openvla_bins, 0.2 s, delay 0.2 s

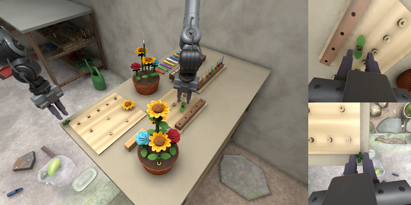R -387 52 711, 26 78 57, -52 61 -59, 17. L 134 -14 771, 2 70 71, -95 -20 22, 30. Base. Camera 601, -2 -70 -71

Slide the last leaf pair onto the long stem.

128 128 128 128 128 128 46 129 136 136 128 128 128 84 128 128 128
